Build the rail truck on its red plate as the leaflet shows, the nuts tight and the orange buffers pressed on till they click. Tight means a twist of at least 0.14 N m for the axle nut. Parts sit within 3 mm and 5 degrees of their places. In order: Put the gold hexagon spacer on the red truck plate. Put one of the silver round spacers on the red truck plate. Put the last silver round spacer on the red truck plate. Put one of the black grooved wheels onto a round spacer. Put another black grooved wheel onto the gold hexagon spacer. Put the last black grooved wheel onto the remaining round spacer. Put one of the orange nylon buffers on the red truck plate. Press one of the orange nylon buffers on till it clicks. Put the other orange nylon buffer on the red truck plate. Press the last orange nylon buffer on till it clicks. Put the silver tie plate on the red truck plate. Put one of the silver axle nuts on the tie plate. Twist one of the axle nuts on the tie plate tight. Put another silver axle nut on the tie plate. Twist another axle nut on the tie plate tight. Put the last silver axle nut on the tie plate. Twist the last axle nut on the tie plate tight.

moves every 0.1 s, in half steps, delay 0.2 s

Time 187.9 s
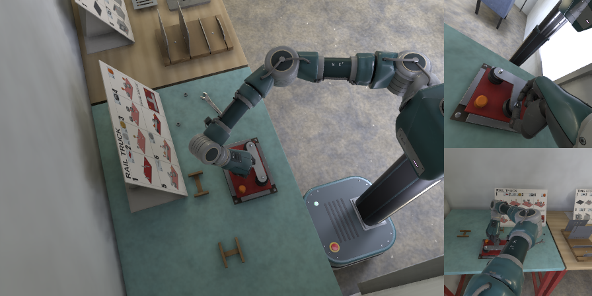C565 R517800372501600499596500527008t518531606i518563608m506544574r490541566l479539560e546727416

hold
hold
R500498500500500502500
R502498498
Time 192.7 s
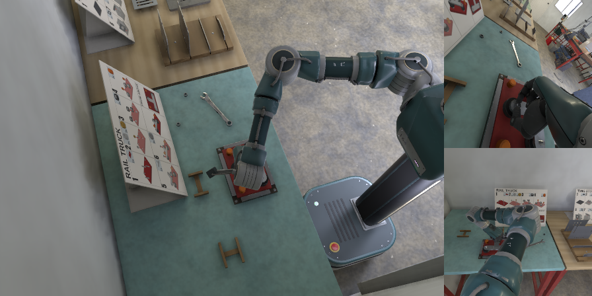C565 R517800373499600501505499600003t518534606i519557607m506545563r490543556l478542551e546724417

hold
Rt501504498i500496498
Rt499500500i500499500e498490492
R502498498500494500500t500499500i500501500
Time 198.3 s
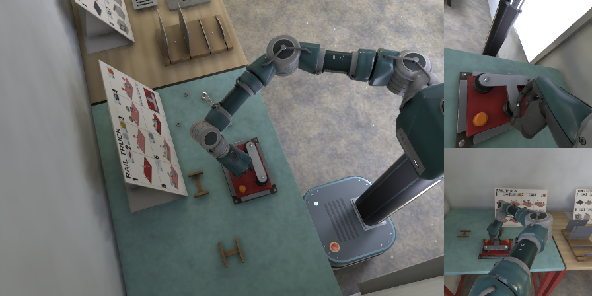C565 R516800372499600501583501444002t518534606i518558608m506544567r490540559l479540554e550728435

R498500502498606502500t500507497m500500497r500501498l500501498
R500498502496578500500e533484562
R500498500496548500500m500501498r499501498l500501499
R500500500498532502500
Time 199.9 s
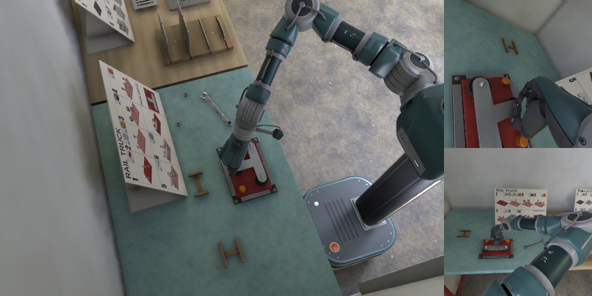C565 R516800373499600500450500413002t518534606i519558608m506545563r490542556l478541551e562714458

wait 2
Rt500505497i501493496r500501500
Rt500502499i500498499
Rt500499500i500501500r500499500e504512508
Rt500498500r500499500
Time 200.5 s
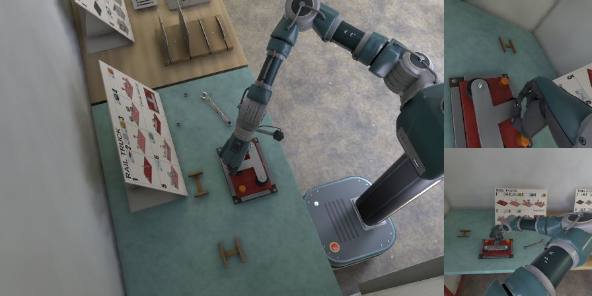C565 R516800373499600500449500414002t518534606i519558608m506545563r490543556l478541551e562714458

Rt500497501i500502500
R504498498t500497500i500502500
Rt500499500i500502500
Ri500502500
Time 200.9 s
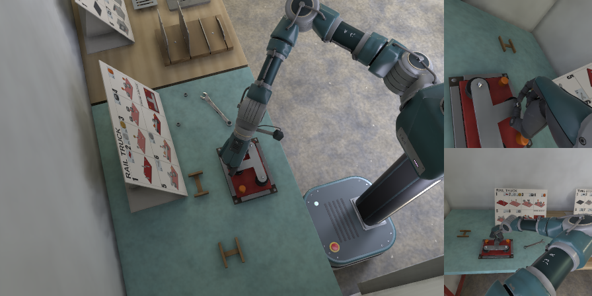C565 R515800373499600500449500414006t518532606i519560608m506545563r490542556l478541551e563715459

Rm500499504r500500503l500500502
R506500498t499500500i499501499m500498507r500499504l500499503
Rm500498507r500499507l501497504e502508504
Rm500500506l501498505
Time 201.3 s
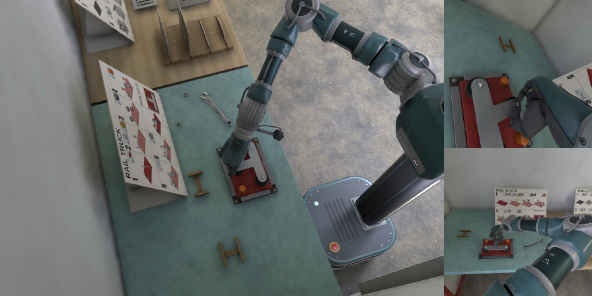C565 R516800373500600500449500414007t518531606i519562608m506543566r490541559l478541553e563715459

R504500498m500501505r500500504l500500503
Rr500500502l500501503
Rr500500502l500500502
Rt500503500i500498500
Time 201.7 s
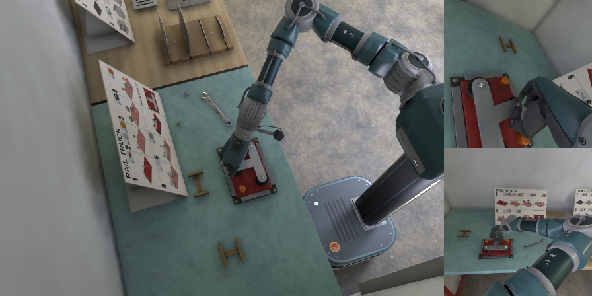C565 R516800373500600500449500414007t518531606i518563607m506543574r490541565l478540558e563716459

Rt500505500i500496500
R504498498500502500500i500496500
Ri501495500
R502498498500502500500t500500499i500497499
R502500498500502500500t501508495i502491495m500500498r500500498l501500498
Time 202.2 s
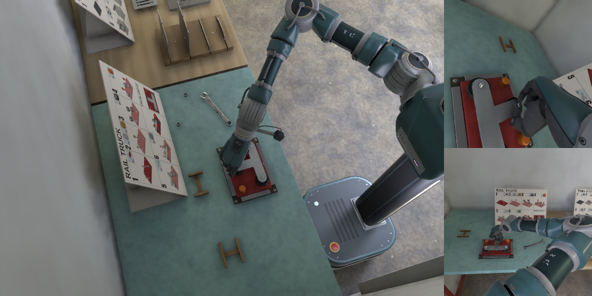C565 R516800373500600500449500414003t517534606i518560608m507543574r490541566l478539559e563716459

R504500500500506500500t502515491i503486490m500500497r500500497
R506500500500526500500t502517490i503484489m500500497l501501497e507524512
R506500500500546500500t502518490i503482489m500500497r500500497
R506500500500556500500m500500497r500500497l501500498
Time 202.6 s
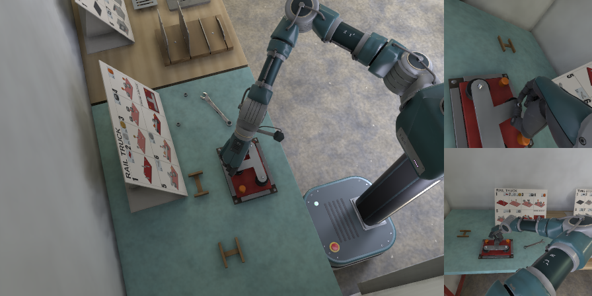C565 R516800373500600500445500416002t518535606i519559608m507544571r490540563l479539557e563718460

R506500500500558502500m500500497l500500498
R504500500500550502500m500500497r500500497l500500498
R504500500500540500500
R504500500500536500500t503518489i503482488m500500497r500501497l500501498
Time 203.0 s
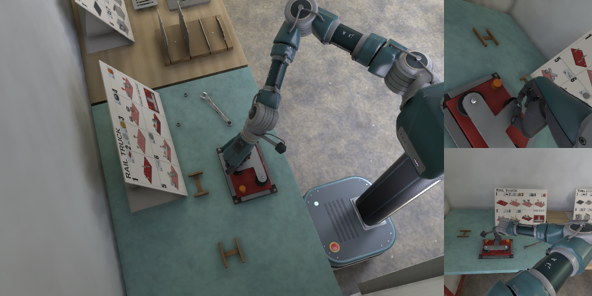C565 R516800373499600500417499444001t517535606i519559608m507544568r490540561l479540555e563723460

R504500500500536500500
R504500500500536500500
R504500500500536500500m500501498r500501498l500501499e487504483
R504500500500534500500
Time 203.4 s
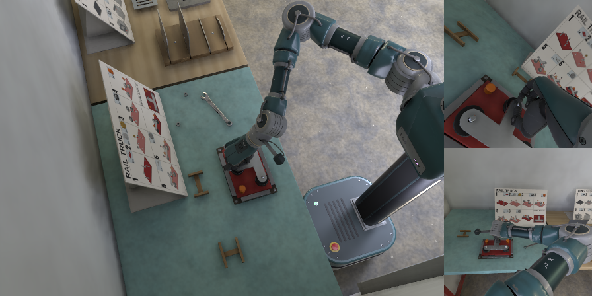C565 R516800373499600500405499468001t517535606i518559608m507544565r490541558l478541552e561726457

R504500502500534500500
R504500502500536500500
R504500502500536500500
R504500502500536500500e485504473
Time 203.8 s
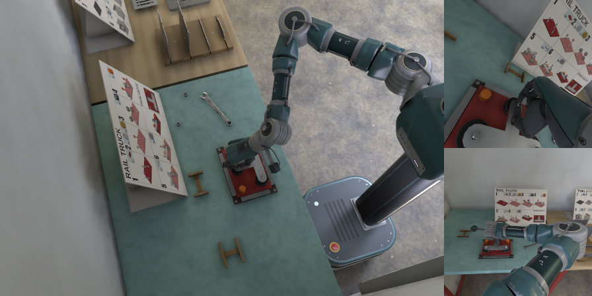C565 R516800373499600500400499494002t517535606i518559608m507545563r490542556l478542551e558727452

R504500502502536500500
R504500502502536498500
R504500502500534498500
R504500502500526500500
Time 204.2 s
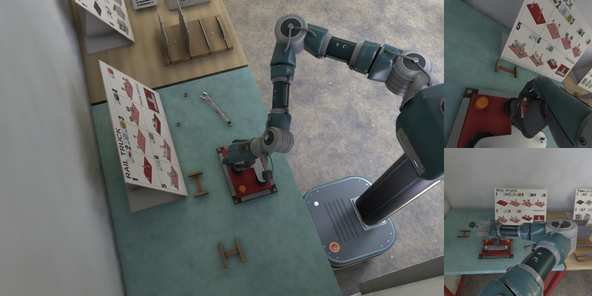C565 R516800373499600500402499520002t516535606i518559608m507545563r490542556l478542551e555728446

R504500502500516500500
R504500502500512500500
R504500502500512500500
R506500502500514498500
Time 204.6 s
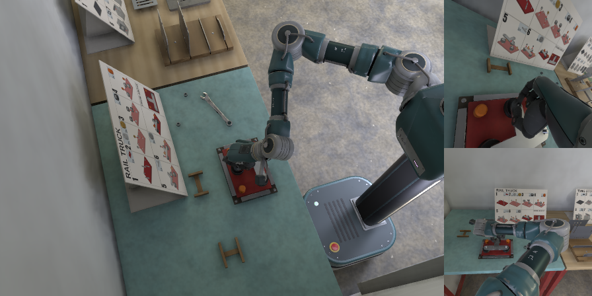C565 R516800373499600500406499535002t515535606i518559608m507545563r490542556l478542551e554730443

R502498500500496500500
hold
hold
hold
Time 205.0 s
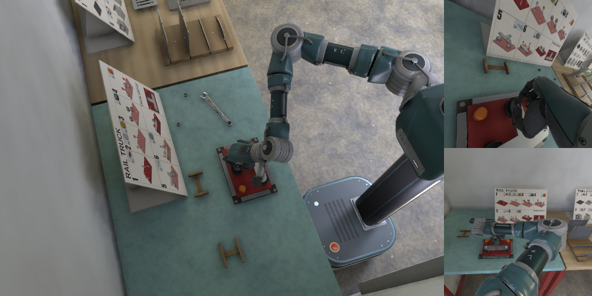C565 R516800373499600500407499537002t515535606i518559609m507545563r490542556l478542551e554730443

hold
Rt503510495i502490494r500501500
R504496500t501500500i500499500r500500499
Rt500499500i500501500r500499500
R502494500t500498500i500502500r500499500
R496480502t500497500i500503500
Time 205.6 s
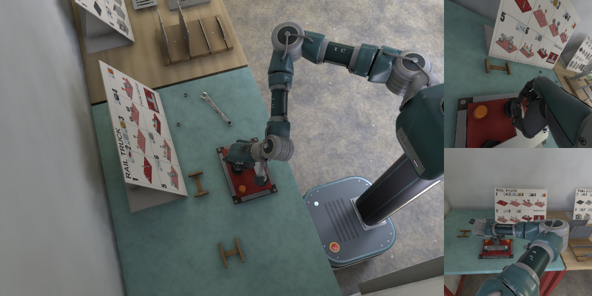C565 R516800373499600500407499537002t516535607i518559609m507545563r490542556l478542551e554730443

R489466511500502500500t500497500
R469468528498514502500t500494501i499506499m500499504r500499502l500499501
R450478546498526502500t501495501m500499507r500499506l501497503e507490516
R437494559498532502500t501497500m500498507r500499505l501498505e507496514
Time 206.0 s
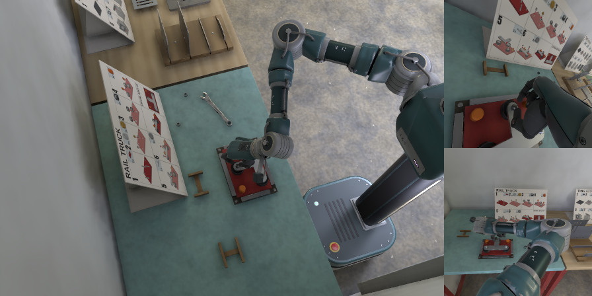C565 R514795375499600500408499538007t516532607i518562609m507545563r490541556l478542551e555728445

R431506561496532504500m500500506l500499503e507498514
R431514561496532504500t501500499m500500504r499501504l500500502
R433516563496534504500m500501503l500500502
R433516563496534504500
